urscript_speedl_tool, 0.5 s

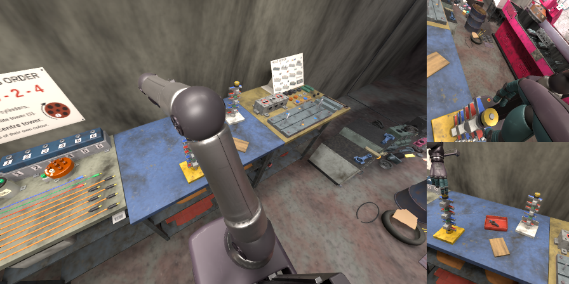R -108 469 480, 1 100 0, 94 -1 -33, 48, tips 14 15 124, 23 78 126, 6 78 125, -10 40 63, -22 39 57. Base. Head -19 48. Camera 1637, 0 75 66, 100 0 0

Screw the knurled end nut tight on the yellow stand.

speedl(in_tool([0.081, 0.091, -0.065, 0.01, 0.00, -0.41]), a=5)
rq_move(70)
set_thumb([0.003, -0.022, 0.000])
set_index([0.000, 0.022, 0.000])
set_middle([0.000, 0.022, 0.000])
set_ring([0.000, 0.000, 0.002])
set_little([0.001, 0.000, 0.004])
set_base([0.000, 0.000, 0.000])
set_head([0.00, 0.00])
